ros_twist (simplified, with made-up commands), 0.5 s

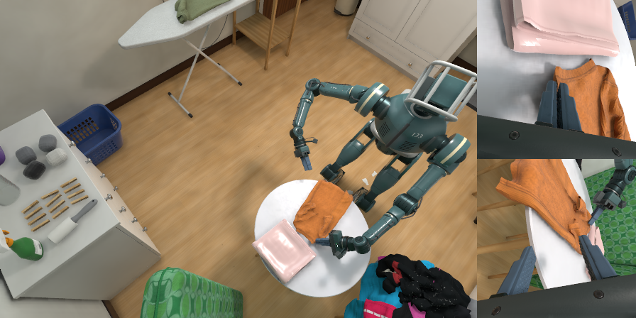R 451 -220 771, 38 85 -38, 26 30 92, 57. L 706 75 736, 37 -64 -68, -39 -77 51, 3. Base. Camera 1215 -14 2134, -34 -33 -88, -73 68 2

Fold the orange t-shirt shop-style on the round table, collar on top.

right_twist: {linear: {x: -0.082, y: -0.007, z: -0.041}, angular: {x: -0.12, y: -0.65, z: 0.30}}
right_gripper: {position: 0.060}
left_twist: {linear: {x: 0.000, y: 0.000, z: 0.000}, angular: {x: 0.00, y: 0.00, z: 0.00}}
left_gripper: {position: 0.000}
cmd_vel: {linear: {x: 0.000, y: 0.000}, angular: {z: 0.000}}
